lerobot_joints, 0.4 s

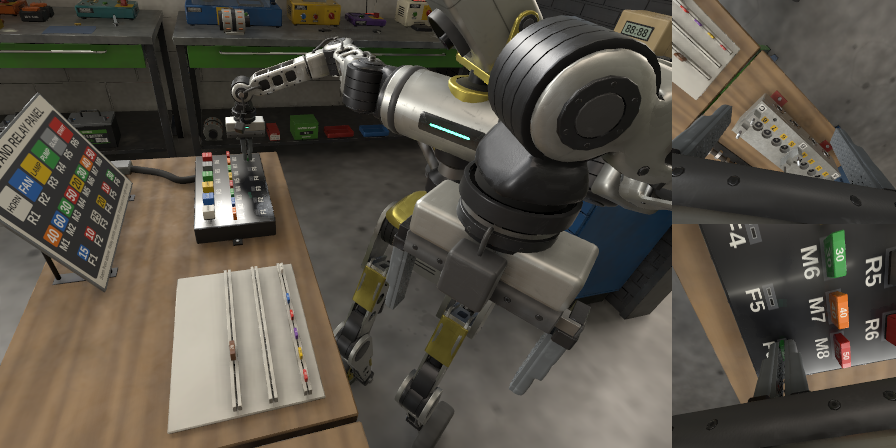R joints 95 134 -115 89 -94 69 -99, 44 -648 43, 0 0 -100, 83 -55 0, 4. L joints 122 37 -99 85 -66 102 -132, 464 192 368, 0 0 -100, 0 100 0, 110. Torso joints 429. Base. Camera 695 229 634, -62 -48 -62, -65 75 8
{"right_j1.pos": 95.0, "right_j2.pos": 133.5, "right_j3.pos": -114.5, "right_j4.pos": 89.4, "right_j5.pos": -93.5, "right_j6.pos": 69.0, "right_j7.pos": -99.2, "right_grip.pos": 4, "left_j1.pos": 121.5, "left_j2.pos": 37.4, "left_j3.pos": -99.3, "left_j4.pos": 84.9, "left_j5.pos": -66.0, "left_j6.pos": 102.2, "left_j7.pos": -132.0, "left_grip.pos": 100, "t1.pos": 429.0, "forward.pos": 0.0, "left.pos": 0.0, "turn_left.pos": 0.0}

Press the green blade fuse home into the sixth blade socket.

{"right_j1.pos": 94.8, "right_j2.pos": 133.6, "right_j3.pos": -114.3, "right_j4.pos": 89.5, "right_j5.pos": -93.4, "right_j6.pos": 69.1, "right_j7.pos": -99.2, "right_grip.pos": 18, "left_j1.pos": 121.5, "left_j2.pos": 37.5, "left_j3.pos": -99.3, "left_j4.pos": 84.9, "left_j5.pos": -66.0, "left_j6.pos": 102.2, "left_j7.pos": -132.0, "left_grip.pos": 100, "t1.pos": 429.1, "forward.pos": 0.0, "left.pos": 0.0, "turn_left.pos": 0.0}
